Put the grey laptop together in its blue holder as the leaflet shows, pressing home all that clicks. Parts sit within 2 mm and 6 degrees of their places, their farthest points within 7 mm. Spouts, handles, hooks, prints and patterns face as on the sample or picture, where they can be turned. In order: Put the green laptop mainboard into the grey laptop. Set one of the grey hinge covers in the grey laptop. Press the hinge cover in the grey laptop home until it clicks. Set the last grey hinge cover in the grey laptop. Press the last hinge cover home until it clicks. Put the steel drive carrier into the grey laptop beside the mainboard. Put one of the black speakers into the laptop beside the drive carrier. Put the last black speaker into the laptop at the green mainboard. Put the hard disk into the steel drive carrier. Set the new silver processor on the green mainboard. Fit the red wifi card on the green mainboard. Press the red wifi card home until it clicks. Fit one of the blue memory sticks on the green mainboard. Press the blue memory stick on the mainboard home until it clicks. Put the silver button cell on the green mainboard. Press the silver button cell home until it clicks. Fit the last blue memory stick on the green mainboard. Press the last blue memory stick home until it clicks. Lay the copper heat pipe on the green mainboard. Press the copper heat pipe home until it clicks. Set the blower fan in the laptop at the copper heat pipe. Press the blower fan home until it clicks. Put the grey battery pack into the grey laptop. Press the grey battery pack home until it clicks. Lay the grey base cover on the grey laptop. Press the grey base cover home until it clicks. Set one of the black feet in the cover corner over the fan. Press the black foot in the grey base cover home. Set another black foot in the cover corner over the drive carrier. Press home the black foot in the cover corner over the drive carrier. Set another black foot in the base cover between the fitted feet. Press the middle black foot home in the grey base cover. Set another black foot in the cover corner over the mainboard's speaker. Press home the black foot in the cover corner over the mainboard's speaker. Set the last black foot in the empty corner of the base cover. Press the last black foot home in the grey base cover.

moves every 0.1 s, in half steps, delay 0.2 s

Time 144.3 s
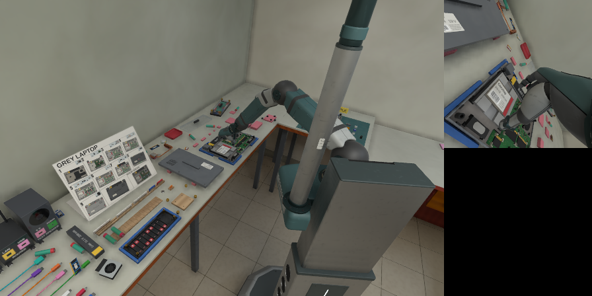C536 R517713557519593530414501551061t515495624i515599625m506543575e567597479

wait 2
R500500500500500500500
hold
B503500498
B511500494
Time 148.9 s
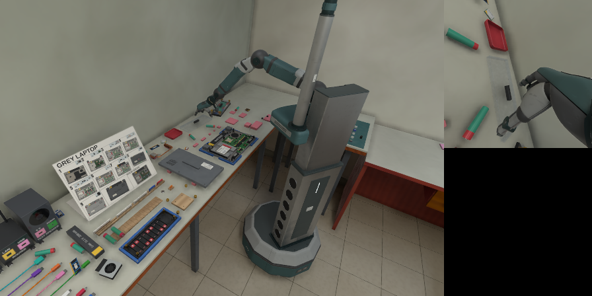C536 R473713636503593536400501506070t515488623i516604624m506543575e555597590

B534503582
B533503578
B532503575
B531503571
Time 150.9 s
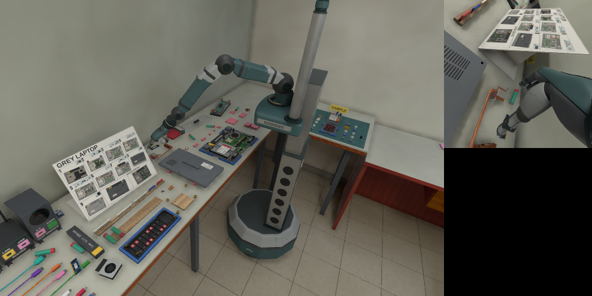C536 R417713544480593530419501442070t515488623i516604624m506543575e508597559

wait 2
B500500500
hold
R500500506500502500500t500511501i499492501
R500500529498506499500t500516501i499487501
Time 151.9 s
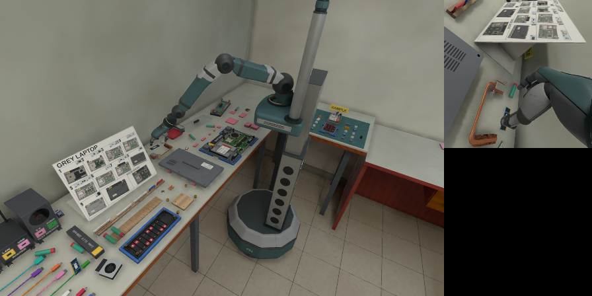C536 R417713552482594529415501447048t515504624i515590626m506543575e508597561

R495506611493526498500t500505491i501490484
R496520605493524498500t500504494i500498493
R498534590496522499500t499500499i499501501
R498540559498514499500t500503499i500499501m500500498
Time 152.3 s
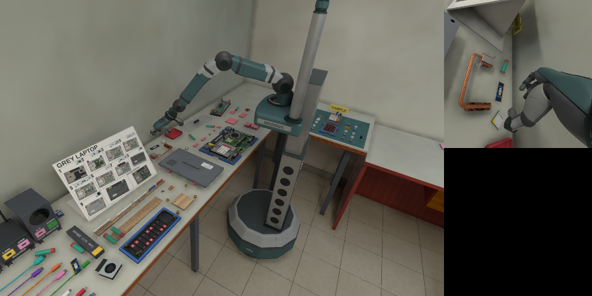C536 R416714574490596527407500464031t516515609i516578609m506543575e507597572

R500536529t500499500i500499499m500501500
R501522510500502500500t500501500i500498499m500500499
Rt500503500i500497499m500500498
Rt501506499i501495499m500500497
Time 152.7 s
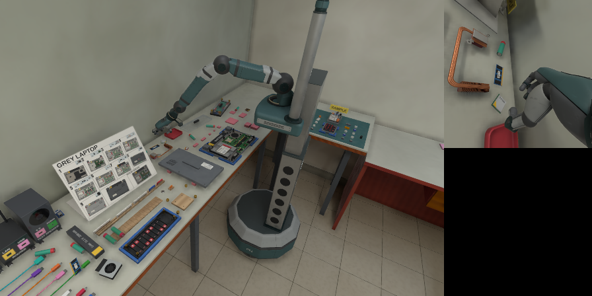C536 R416722584493596526404500472030t516516608i516578610m506544574e505604578

Rm500500497
R501504502t501505498i501495497m500500497
R501522502t500496500i500503499m500500503
R501542502
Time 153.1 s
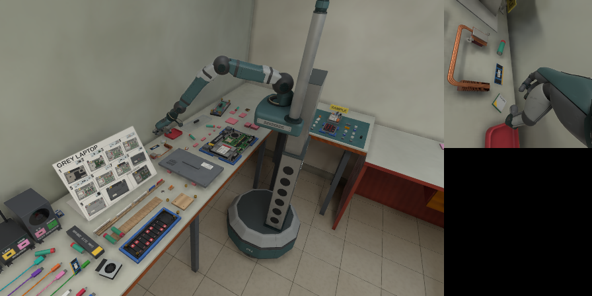C536 R416722585493596526404500473022t516521607i516573609m506544571e505605578

R502550499
R502548499
R502538499
R501528502
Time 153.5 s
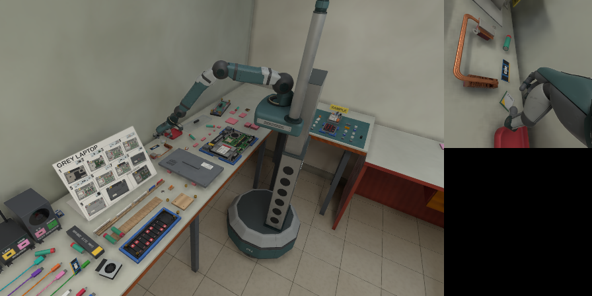C536 R416731585493596526404500473028t516517607i516576608m506544574e504611579

R500522500
R500520500
R500512500
Rt499500500
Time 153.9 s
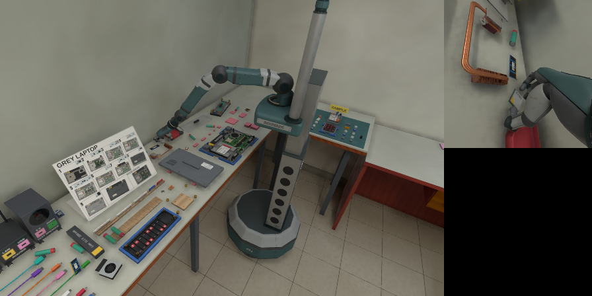C536 R416737585493596526404500473028t516517607i516576608m506544574e503617579

Ri499502501
hold
Rt501506500i500496501
hold
Ri500495501
Ri501495500
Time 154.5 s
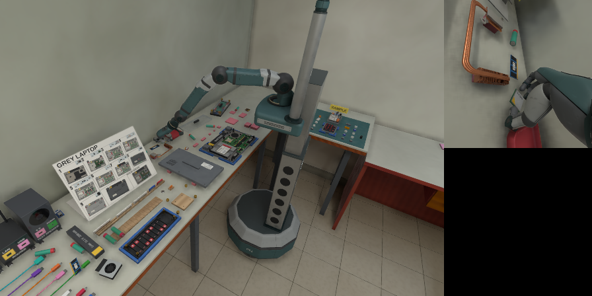C536 R416737585492596526404500473025t516519607i516575607m506544574e503618579

Ri500495500
Ri500495500
Rt500498500i500500501
Rt500501499i500499500
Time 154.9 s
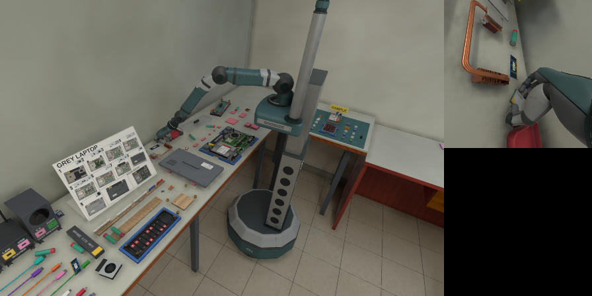C536 R416737585492596526404500473019t517523607i517570607m506544574e503618579

Rt500503499i500498499m500500497
Rt500503499
Rt500503499i500496499m500500497
Rt501503499m500500497
Rt501504499i501495499m500500497
R502504501498502499500i501494499m500500497
R501504502493508498500
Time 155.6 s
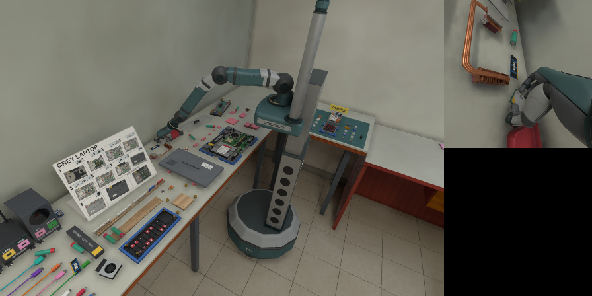C536 R416737585492596526404500473018t517523606i517570607m506544570e503618579

R501504502487516497500t500505499m500500497
R501506502482524497500
R501506504478528496500
R501504504476530496500m500501497
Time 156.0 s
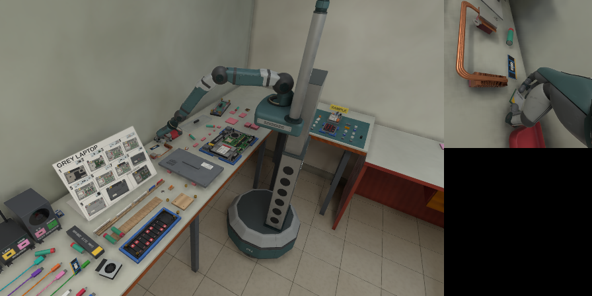C536 R416737585495598520402499481018t517523606i517570607m506544566e503618579

R499504504479530498500
R499504502483524498500
R501502502487516499500
R502494499
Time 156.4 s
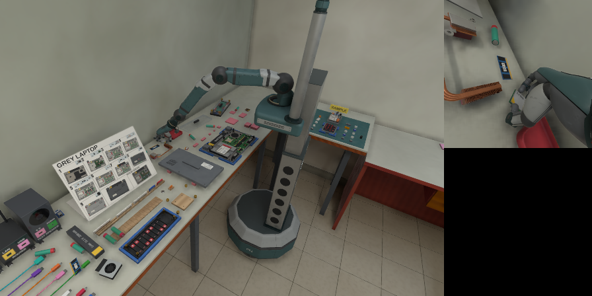C536 R416737585500600505400500502019t517523606i517570607m506545563e503619580

R502482499
R500458500t500504498
R500436500t500502499i500497499
R500416500m500500502
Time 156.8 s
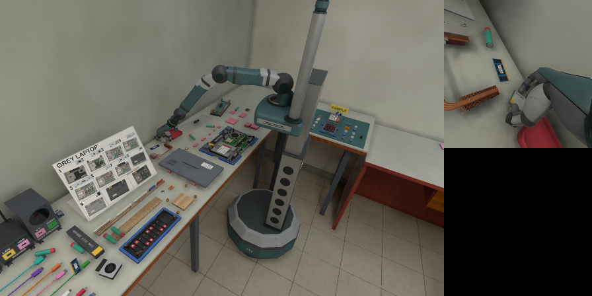C536 R416735585500600501400500507019t517523607i517569607m506545563e503617580

R500410500
R500422500m500499503
R500446500
R500472500
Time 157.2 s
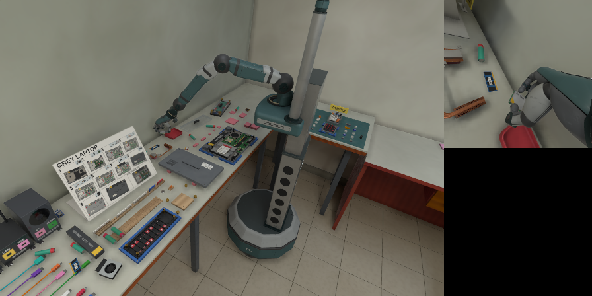C536 R416717585500600502400500507019t517523607i517569608m506545565e506603580

hold
hold
hold
B497500498
B491500494
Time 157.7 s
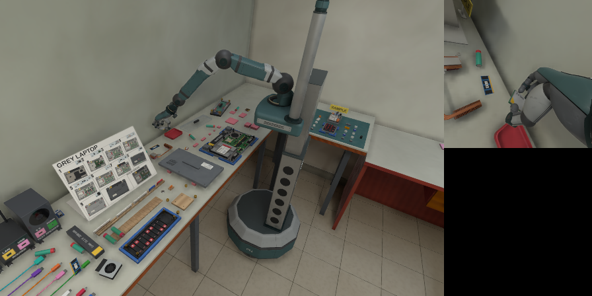C536 R416712584500600501400500507018t517523607i517569608m506544566e507597580

B481500489
B472500484
B462501478
R503498501 B455501473
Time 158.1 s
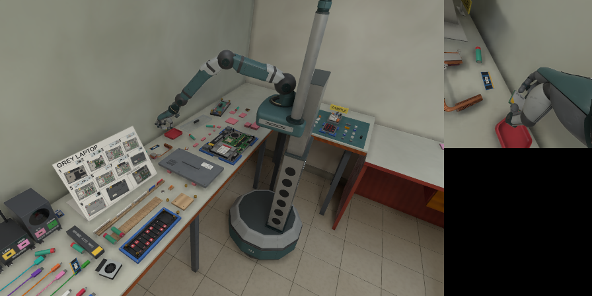C536 R421713587501600501400500509018t517523607i517569608m506544566e511597580

B447501469
B442502466
B436502461
R501498502 B433502460
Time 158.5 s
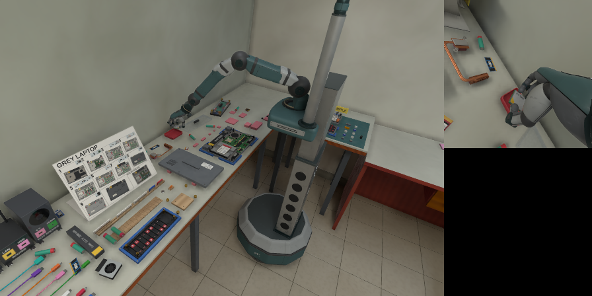C536 R441712592501600501402500518018t517523607i517569608m506544566e528597578

B430502459
B430503456
B430503457
R501500502 B431503459
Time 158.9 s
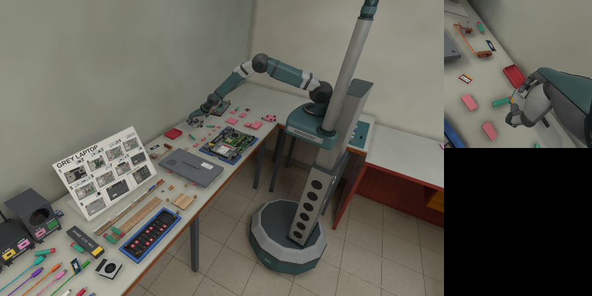C536 R470712597501600501404500529018t517523607i517569608m506544566e555597573

R500500500500500500500 B433502461
B438502463
B444502466
B451502469
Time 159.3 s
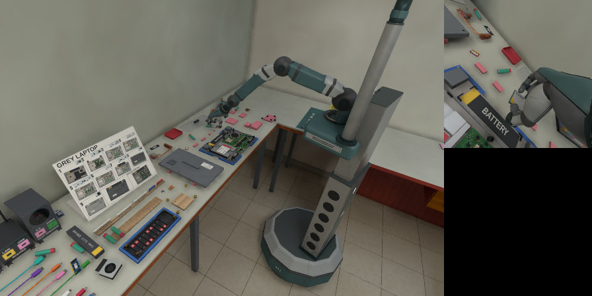C536 R501712599501600501409500541018t517523607i517569608m506544566e582597564

B458501475
B466501481
R499502498 B475501485
R497502500 B484501490
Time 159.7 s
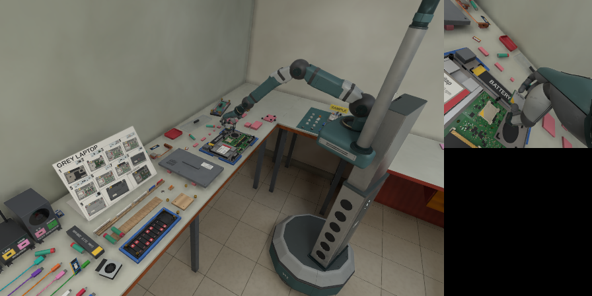C536 R522712598501600501413500549018t517523607i517569608m506544566e601597556

hold
hold
hold
hold
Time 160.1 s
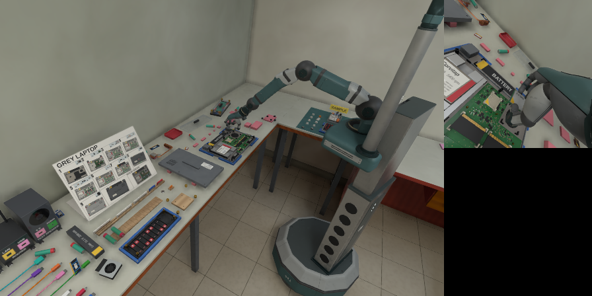C536 R527712596501600501414500551018t517523607i517569608m506544566e607597552

hold
hold
hold
R493504490502500509500 B500500500
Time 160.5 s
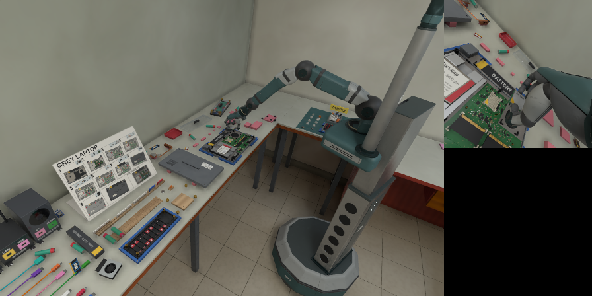C536 R527712597501600501414500551018t517523607i517569608m506544566e607597552

R488510478505500517500
R485536471506500522500
R485560471506500522500
R491564481505500514500t499502499
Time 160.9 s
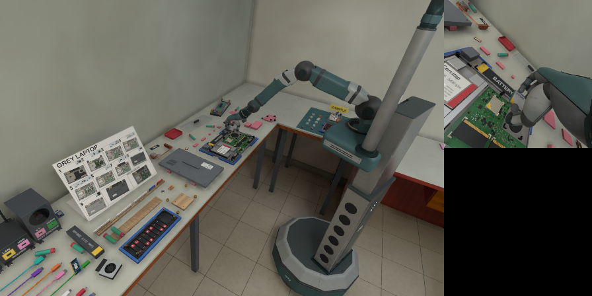C536 R525714594493600504414492551018t517523607i517569608m506544566e606597551

R495548491501500507500t499501499
R499526496
hold
Rm500500501
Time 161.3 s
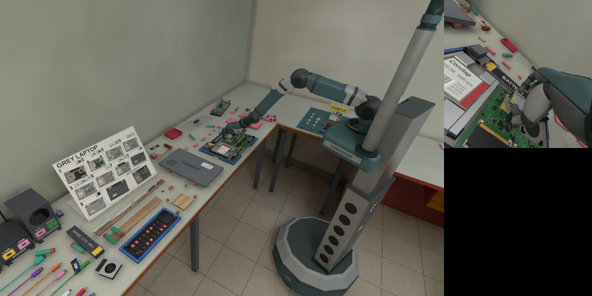C536 R523726591485599506415484551018t516523607i517569608m506544566e603607551

hold
R501502501
R501514501
R500526500499502501500
R500528500
R500520500
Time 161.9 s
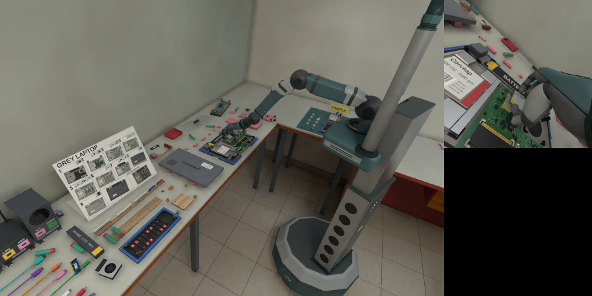C536 R523727591484599506415484551018t516523607i517569608m506544567e603609551

R501510501
hold
R500500500
hold
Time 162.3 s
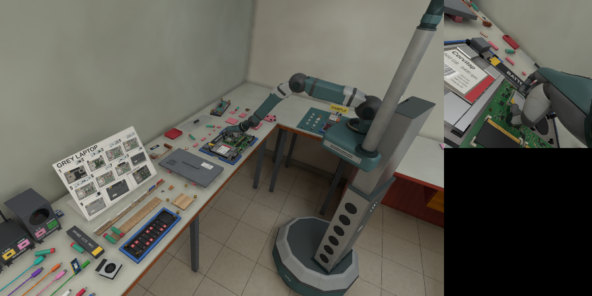C536 R523731591484599506416483552018t516523607i517570608m506544567e602613551

hold
hold
Ri500498500
Rt500501500i500499500
Rt500498500i500502500
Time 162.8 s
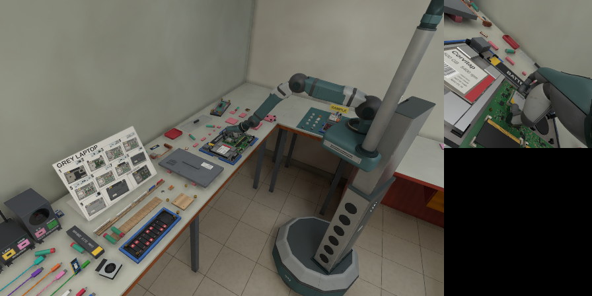C536 R523732591484599506416483552018t516523607i517570608m506544567e602613551

Rt500495501i500505500
Rt499495500i499506500
Rt500497500m500500503
Rm500500505
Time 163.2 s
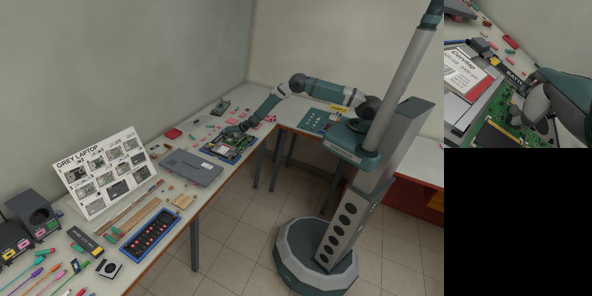C536 R523732591484599506416483552023t516520607i517573608m506544567e602613551

Rm500500506
hold
hold
R500492500t500498500i500502499m500500501
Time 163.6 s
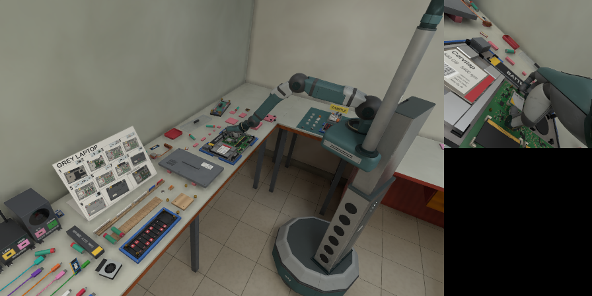C536 R523732591484599506416483552026t516518607i516576608m506544572e602613551

R500482500
R500470500i500502500
R501460499
R500442500
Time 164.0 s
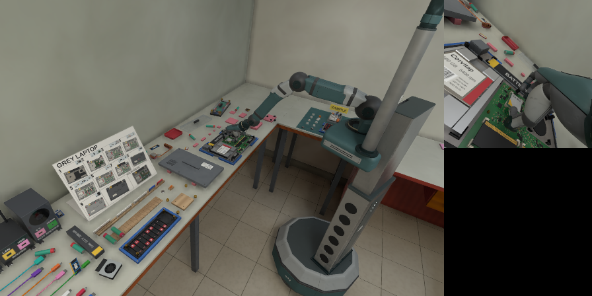C536 R523729591484599506416483552029t516517607i516577607m506544574e602611551

R501432499
R501440501
R500456500
R500478500
